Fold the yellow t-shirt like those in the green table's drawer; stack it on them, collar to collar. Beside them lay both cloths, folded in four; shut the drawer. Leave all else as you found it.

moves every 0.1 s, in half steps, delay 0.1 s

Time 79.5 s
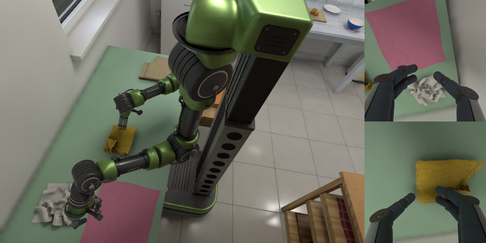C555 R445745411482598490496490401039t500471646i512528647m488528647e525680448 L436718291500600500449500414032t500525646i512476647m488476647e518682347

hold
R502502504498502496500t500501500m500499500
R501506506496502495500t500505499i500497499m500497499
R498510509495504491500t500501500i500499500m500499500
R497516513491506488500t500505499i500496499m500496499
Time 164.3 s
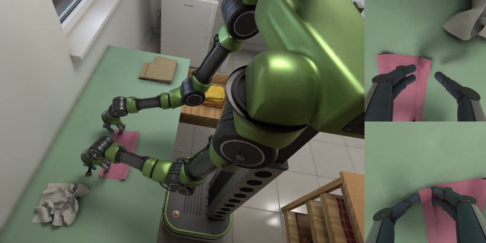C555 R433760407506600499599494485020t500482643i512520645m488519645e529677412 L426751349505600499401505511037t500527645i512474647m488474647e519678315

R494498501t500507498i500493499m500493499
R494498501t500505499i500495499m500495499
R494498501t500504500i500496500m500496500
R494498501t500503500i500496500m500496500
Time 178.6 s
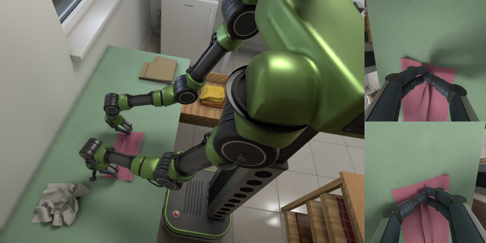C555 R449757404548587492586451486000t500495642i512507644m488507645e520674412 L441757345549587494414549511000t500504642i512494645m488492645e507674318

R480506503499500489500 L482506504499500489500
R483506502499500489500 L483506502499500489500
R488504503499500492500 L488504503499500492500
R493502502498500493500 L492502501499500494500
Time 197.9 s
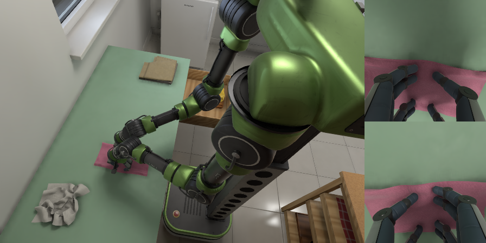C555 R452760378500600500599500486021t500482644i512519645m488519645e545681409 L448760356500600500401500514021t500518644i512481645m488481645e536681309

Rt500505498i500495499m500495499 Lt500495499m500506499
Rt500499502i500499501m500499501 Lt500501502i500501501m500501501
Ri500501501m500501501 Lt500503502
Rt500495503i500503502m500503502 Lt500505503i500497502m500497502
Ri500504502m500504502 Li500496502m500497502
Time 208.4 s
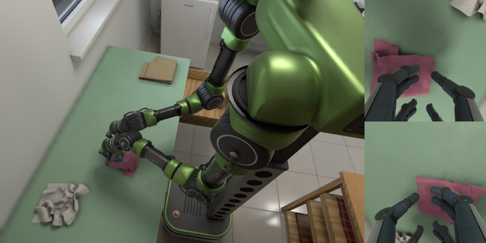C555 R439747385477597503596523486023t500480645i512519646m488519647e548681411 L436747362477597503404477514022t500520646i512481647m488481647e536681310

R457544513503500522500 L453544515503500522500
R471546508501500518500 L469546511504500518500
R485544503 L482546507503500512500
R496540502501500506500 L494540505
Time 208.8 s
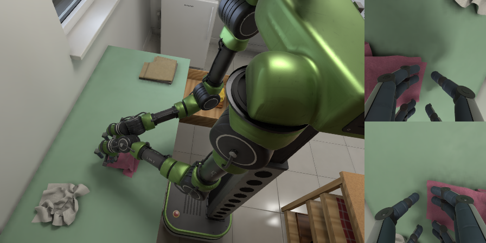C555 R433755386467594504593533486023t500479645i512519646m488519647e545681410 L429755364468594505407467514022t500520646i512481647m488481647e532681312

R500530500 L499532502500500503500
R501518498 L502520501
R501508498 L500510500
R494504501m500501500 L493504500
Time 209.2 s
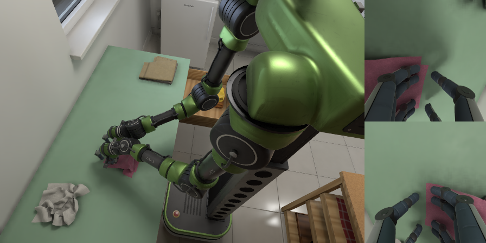C555 R433758386466594504593534486022t500479645i512518646m488518646e543680410 L429758364466594505407466514021t500520646i512482646m488482646e530680314

R484504501i500501501 L484502498
R469504501 L471502498i500498501
R456502501m500502501 L460502497
R449502501m500503501 L451502498
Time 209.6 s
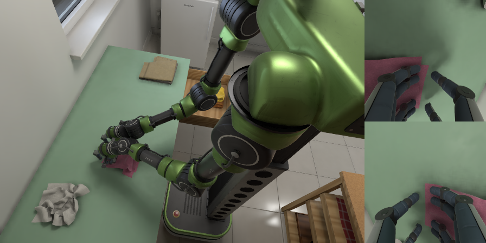C555 R429759386466594504593534486021t500479645i512517646m488517646e539680408 L425758364467594505407466514021t500520646i512482646m488482646e527680315

R446502501i500503502 L448502498i500497501
R446502501 L450502497m500498501
R446502501m500504501 L450502497
R446502501 L450502497
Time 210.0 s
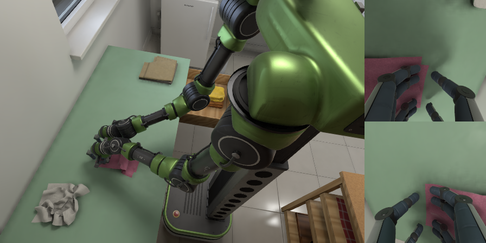C555 R420758386467594504593534486021t500479645i512517646m488518646e530677406 L417758364467594505407466514022t500520646i512482646m488482646e520678318

R446502501i500504501 L450502497i500497502
R446504501m500503501 L448502498
R446504501m500503502 L447502497i500496502m500498502
R446504501i500504502 L448502498
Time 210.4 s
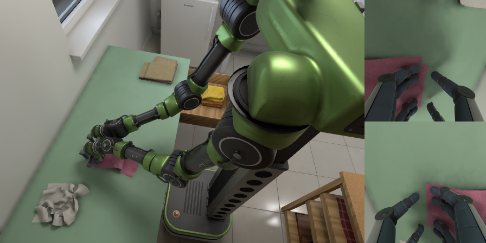C555 R411758386466594504593534486022t500479645i512518646m488519646e520673404 L409758364467594505407466514022t500520646i512482647m488481646e512675322

R448504503 L450504497i500496501m500498501
R452504503i500504502 L452504496
R458504503 L458504496i500496501m500497501
R465504503 L467504497
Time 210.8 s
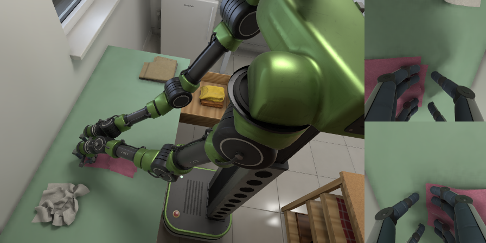C555 R403758386466594504593534486022t500479645i512518647m488519647e510668401 L401758364467594505407466514022t500520646i512481646m488482647e504671325

R475504503 L475504496
Ri500505501
R496504502
Lm500496501
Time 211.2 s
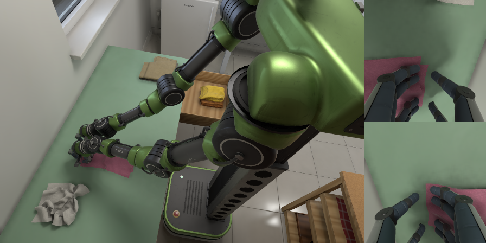C555 R399758386467594504593534486022t500479645i512519646m488519647e504664400 L397758364467594505407466514022t500520646i512481646m488482647e500669326

R503504502502500501500
hold
hold
hold
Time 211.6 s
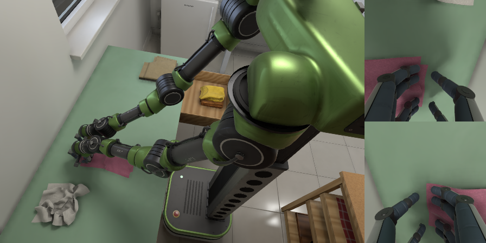C555 R399758386466594505593534486023t500479645i512520646m488519647e503663400 L397758364467594505407466514022t500520646i512481646m488481647e500669326

Li500496502
R505498504i500503502 L501498496
R505488504 L501486496m500496501
R505474504 L504472495
R509458502 L506456495
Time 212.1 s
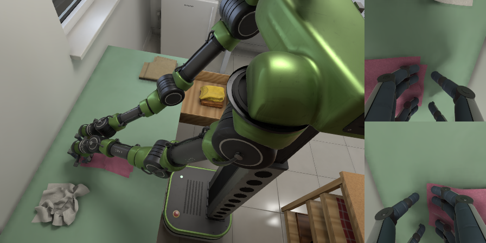C555 R399757386466594505593534486025t500479645i512521648m488521648e506665401 L397757364467594505407466514025t500520646i512479648m488479647e501670325

R514450498500500500500t500492500i500508499m500508499 L514450495500500500500t500508500i500492499m500493499
R522456494498500496500t500484500i500514499m500515499 L520458493498500496500t500516500i500486499m500486500
R529466492497500490500t500478500i500520499m500521499 L527466491497500490500t500523500i500480499m500480500
R539470489498500483500i500516499m500516499 L534472488497500485500i500484499m500484500
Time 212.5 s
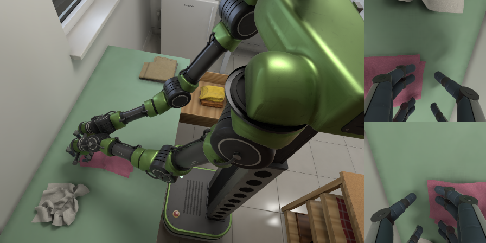C555 R402750386468595504594532486050t500466646i512533647m488533647e513670402 L400751363468595504406468514050t500534646i512467647m488467647e507673323

R544472486499500479500 L538470486497500480500m500490499
R549470485497500478500t500496500 L545472484497500478500
R554474486495498476500 L549472485498500476500
R557478485497498478500 L554478486497502478500
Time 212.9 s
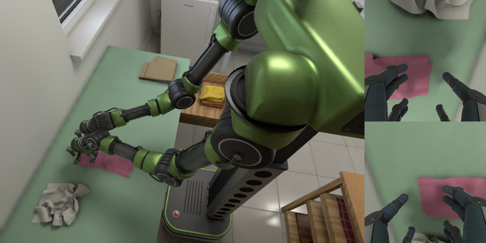C555 R409746384479598503597521485069t500457646i512543647m488543646e518672403 L406746361479598503403479514070t500544646i512457647m488457647e511675320

R558484487497498480500 L556486490497502480500
R560492488498500483500 L557492491498500483500
R560498491498500486500 L560498491498500486500
R562502492497500488500 L562500492498500486500
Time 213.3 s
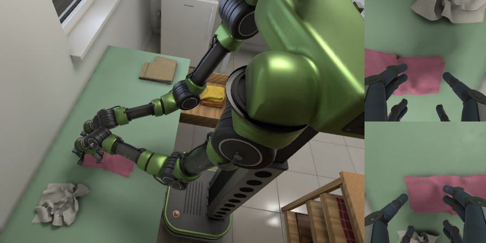C555 R418745382489599501598511486070t500456646i512543647m488543646e523675404 L415745359489599502402489514070t500544646i512457647m488457646e515677318

R562502492497500488500 L563502490497500488500
R565502492497500488500 L563502490497500488500
R562502492499500489500 L563502490499500489500
R557502491500500490500 L557502491499500489500
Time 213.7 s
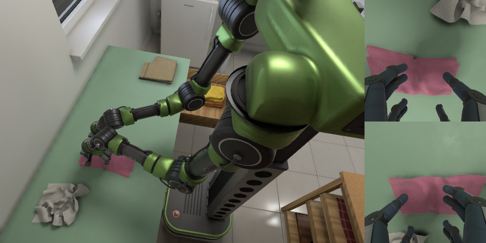C555 R428745380495600500599505486070t500456646i512543647m488543646e529677405 L425745357496600501401496515070t500544646i512457647m488457646e521679316

R549504492500500490500 L549502495499500492500
R538502494 L539502495498500493500
R527502498499500494500 L527502498499500494500
hold
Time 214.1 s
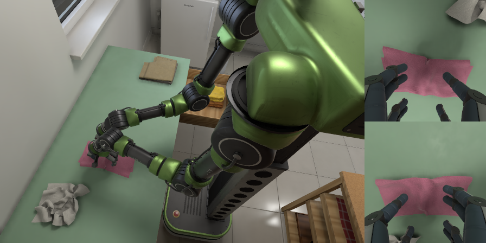C555 R435746379500600500599500486070t500456646i512543647m488543646e533678406 L432745356500600500401500515070t500544646i512457647m488457646e525680314

L508500499
L504500498
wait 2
R500504500 L499504502t500496500i500504500m500504500
R497510500t500504500i500497500m500496500 L498510503t500488500i500512500m500512500
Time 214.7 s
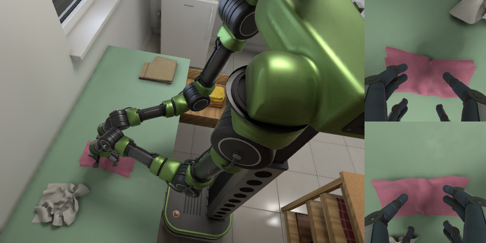C555 R436746379501600500599499486070t500456646i512543647m488543646e533678406 L432746356501600500401501515070t500544646i512457647m488457646e526680314

R495518504t500502500i500498500m500498500 L494518505i500512500m500512500
R492524504t500505499i500496500m500496500 L491524505t500496500i500503500m500502500
R491528505498500499500t500499500i500499500m500500501 L489528504500500500500t500495499i500504500m500504500
R491530505t500499500 L491530505t500496500i500503500m500503500
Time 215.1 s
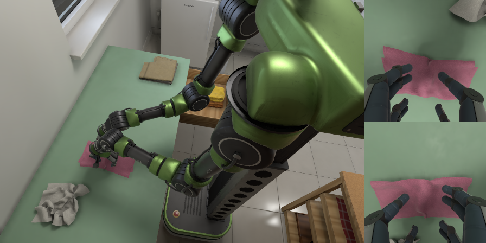C555 R435749380501600500599499486064t500460645i512541647m488540646e532678406 L431749357501600500401501515052t500535646i512466647m488466647e524679315

R492530504m500501500 L492530504t500495499
R493530502501500498500 L494530505500500497500t500490498i500508499m500508499
R496530502 L495530504t500498500i500502500m500502500
R499532502 L496530502t500493499i500506499m500506499
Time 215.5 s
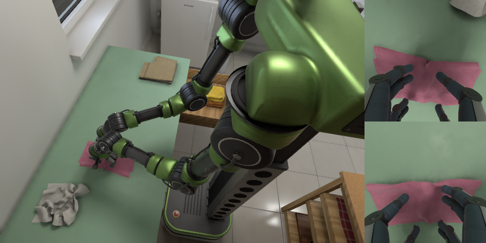C555 R433754380502600499599498486065t500458646i512540647m488541647e529677405 L430754358502600500401502515039t500527644i512471646m488471646e521678317

R500530500 L500530500t500504501i500499500m500499500
R500526500 L500526500
R500520500 L502520501
R503516500 L502514501
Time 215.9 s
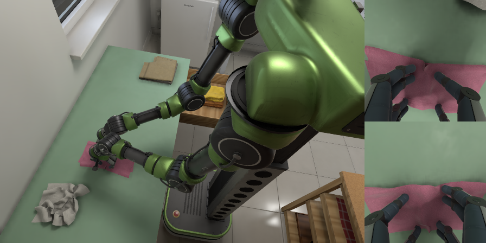C555 R433759380502600500599498486065t500458646i512540647m488541647e527676404 L429759358503600500401503515040t500529645i512472646m488472646e519678317

L503510500
L503506500t500504500i500497500m500497500
hold
Lt500505501
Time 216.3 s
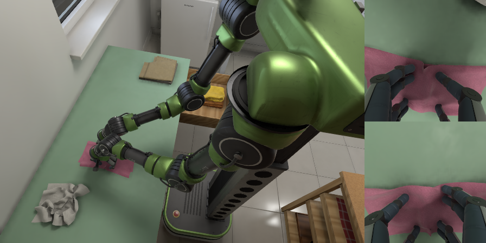C555 R432760380501600500599499486065t500458645i512540647m488541647e527676404 L429760358502600500401502515042t500530645i512471646m488471646e519678317

Rt500499500i500501500
Lt500508501i500496500m500497500
Lt500508501
Lt500509501
Rt500499501
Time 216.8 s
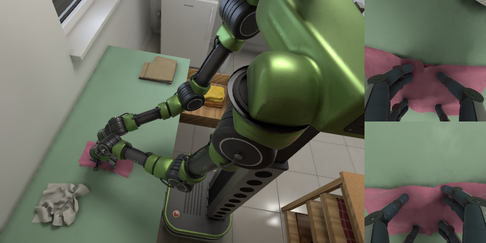C555 R432760380501600500599499486065t500458645i512541647m488541646e527676404 L429760358502600500401502515049t500533645i512467646m488467646e519678317

Rm500501500 Lt500509501i500497500m500497500
Ri500501500 Lt500509501
Lt500511501i500495501m500495501
hold
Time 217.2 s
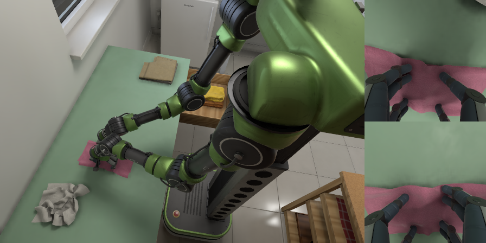C555 R432760380501600500599499486066t500458646i512541647m488541646e527676404 L429760358501600500401501515057t500539645i512464646m488465646e519678317

Rt500498500 Lt500509500i500495500m500495500
Lt500508500m500496500
Lt500506500
Lt500504500
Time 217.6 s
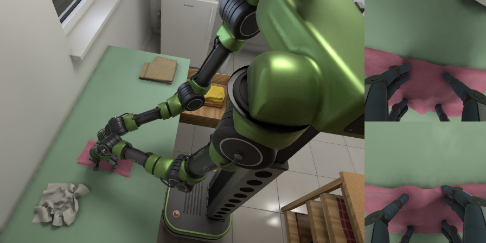C555 R432760380501600500599499486066t500458645i512541647m488541646e527676404 L429760358501600500401501515069t500546646i512460646m488460647e519678317

Lt500498500i500503500m500503500
Lt500490499i500508499m500508499
Lt500484499i500512499m500512499
Lt500483499i500511499m500512499
Lt500489499i500508499
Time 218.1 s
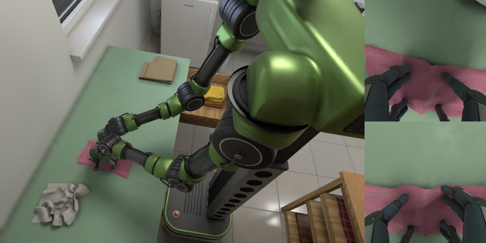C555 R432760380501600500599499486066t500458645i512541647m488541646e527676404 L429760358501600500401501515053t500538645i512467646m488467646e519678318

Rm500499500 Lt500494500i500506500m500506500
Lm500504500
Lt500499501
hold
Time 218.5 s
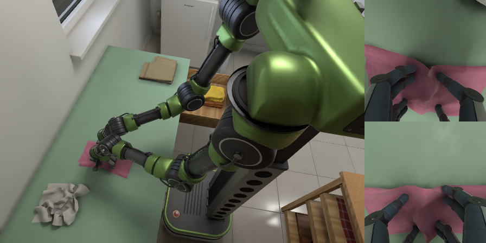C555 R432760380501600500599499486066t500458645i512541647m488541646e527676404 L429760358501600500401501515039t500530644i512474645m488475646e519678318

Rt500499501i500499500 Li500501501
R502506501t500504500i500497500m500497500 L503504500i500500501m500500501
R499506502t500512498i500491499m500491499 L501506498t500501501i500498501m500497501
R499506502t500520496i500485498m500485498 L500506500t500498500i500501500m500501500
R499506502t500522496i500484498m500483498 L498506499t500494499i500505499m500505499
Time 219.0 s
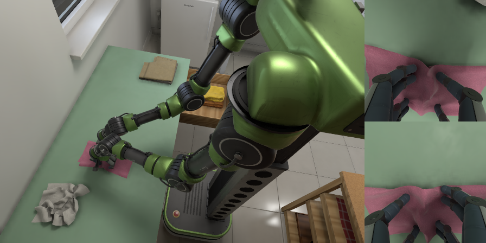C555 R432760380501600500599499486050t500467644i512534646m488534646e526676404 L428760358501600500401501515038t500529645i512474646m488474646e518678318

R499504502t500518496i500485498m500484498 L498506499t500488498i500510498m500510498
R496502502i500489499m500488499 L498504499t500482495i500514496m500514496
R496502502t500505500i500492499 L500504500t500484495i500513496m500513496
R496500502t500500502i500497501m500497501 L499502502t500489497i500510498m500510498
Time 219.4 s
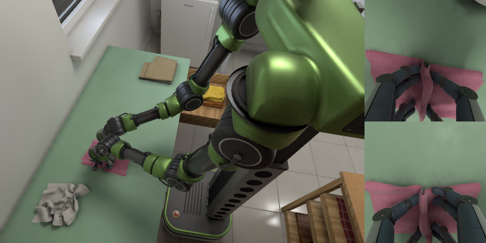C555 R431760380502600500599498486018t500484640i512519644m488519644e525675404 L428760358502600500401502515010t500513641i512487643m488487643e517677318

R496500502t500498503i500500501m500500501 L496498502
R496500502t500492504i500505503m500505503 L494498501t500501502i500502501m500501501
R496502502t500491503 L494498501t500502503i500500502m500500502
R496502502t500493503 L494500501t500504503i500499502m500499502
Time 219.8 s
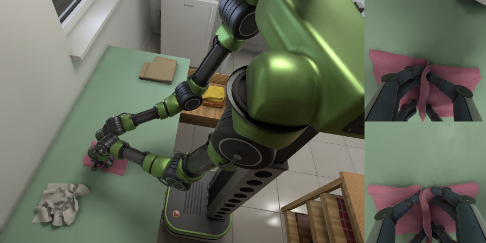C555 R430760380502600500599498486024t500480644i512521646m488521646e524675404 L427760358502600500401502515003t500511641i512491643m488491643e516677318

R496504502t500500501i500499500m500499500 L494500501t500501501i500500501m500500501
R496504502t500509498i500492498m500492498 Lt500501501
R496506502t500516494i500486496m500487496 L496502499t500497499i500503499m500503499
R496504502t500517493i500486495m500486495 L494502501t500496499i500504499m500504499
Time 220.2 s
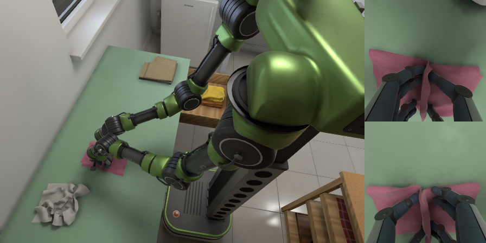C555 R429760381502600500599498486013t500486643i512516645m488516645e523674404 L426760358502600500401502515004t500512643i512491644m488491644e515677319

R496502502t500513495i500489497m500489497 Lt500490496i500508497m500508497
R496500502i500492498m500493498 L497500500t500489496i500509497m500509497
R496498502t500506499m500494499 L497500500t500489495i500509497m500509497
R496500502t500507498i500492498m500493498 L497500500
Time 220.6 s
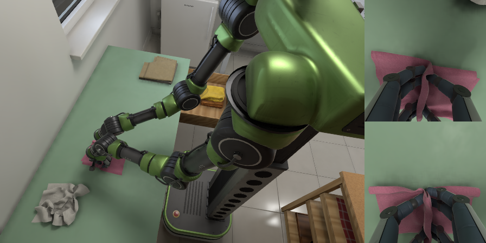C555 R428760381502600500599498486000t500494640i512510644m488510643e522674403 L425760359502600500401502515000t500509642i512492644m488493644e515676319

R496500502m500492498 L497500500i500510496m500510496
R496500502t500508496i500491497 L494500501t500489495
Rm500491497
Rt500509496
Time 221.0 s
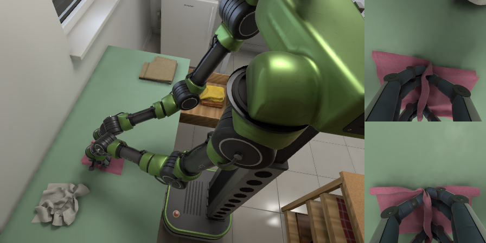C555 R427760381502600500599498486000t500494641i512510644m488510644e521674403 L424760359502600500401502515000t500509642i512493644m488494644e514676320

R500500500
hold
Ri500491497
Rm500491497
hold
Rt500510496
Ri500490496
Rm500490496
R502500501
R502492501 L501492498
R503480502499500502500 L501480498500500503500
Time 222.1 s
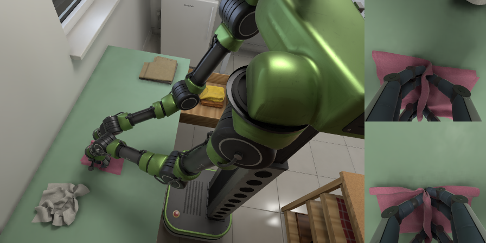C555 R427760381502600500599498486000t500494642i512510645m488510645e521674403 L424760359502600500401502515000t500509642i512493644m488494644e513676320

R503464502500500503500 L502464497
R505452504499500504500 L502452497501500506500
R503444502t500511495 L504444498
R506442502 L505442496
